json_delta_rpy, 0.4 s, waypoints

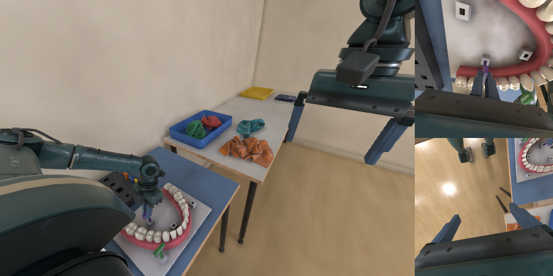R 417 6 493, 0 0 -100, 0 100 0, 110. L 254 445 90, -26 -1 -96, 1 -100 0, 7. Base. Camera 103 52 647, 70 49 -52, 58 -82 0

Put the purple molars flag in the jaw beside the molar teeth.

{"right": {"position": {"x": -0.1, "y": 0.0, "z": 0.0}}, "left": {"position": {"x": 0.1, "y": -0.1, "z": -3.8}, "grip": 0.16}}
